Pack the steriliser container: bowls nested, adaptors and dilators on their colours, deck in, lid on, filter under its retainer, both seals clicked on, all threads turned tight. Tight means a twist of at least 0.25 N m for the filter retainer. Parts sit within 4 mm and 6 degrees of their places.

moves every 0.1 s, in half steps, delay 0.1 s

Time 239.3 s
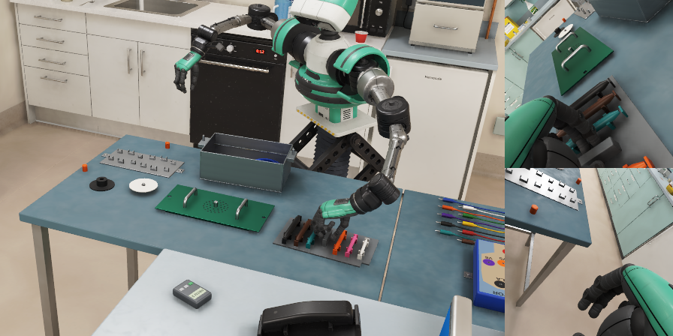C527 R452697799500600500426500433025t515527625i524567626m506566625r490540566l479539560e518645885 L567722588490599504592511463012t515468624i524441626m506441625r490460566l479461560e615659651

L502460500t500497501
L500448500t501491498i499506499m500505498r500500499l500500499
L500434502t502481492i498511496m499510495r500500497l500500497
L499426506t499500500i500499500m500499500r500500501l500500501
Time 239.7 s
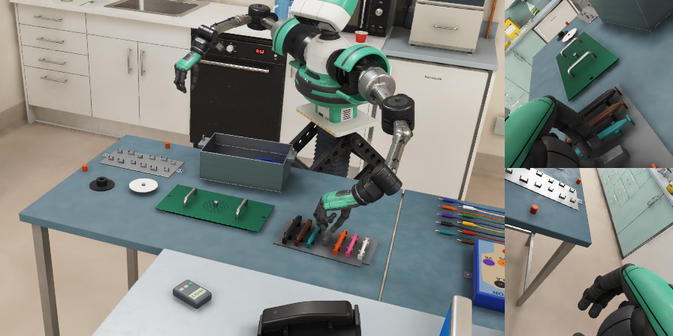C527 R452697799500600500426500433025t515527625i524567626m506566625r490540566l479539560e518645885 L567713588490599504592511463001t516461623i523445625m506445624r490460565l479461559e619656651

L494422515i501495501r500500501l500500501
L485426530t499507503r500500502
L472442548500498500500
L462462563498496500500
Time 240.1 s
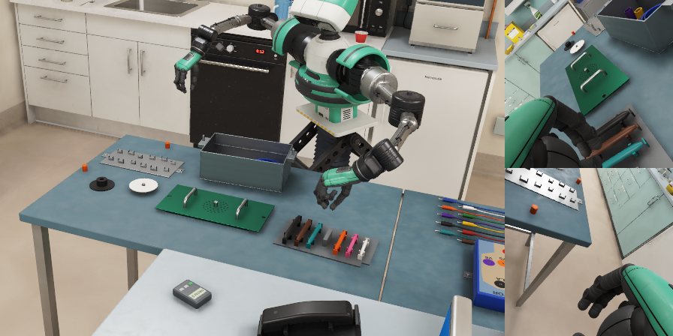C527 R452697799500600500426500433025t515527625i524567626m506566625r490540566l479539560e518645885 L565697593490599504592511463005t515463624i523443625m506443625r490460566l478461559e628652653

L458478572
L456486576500498500500
L456492576500498500500
L454494576498496500500
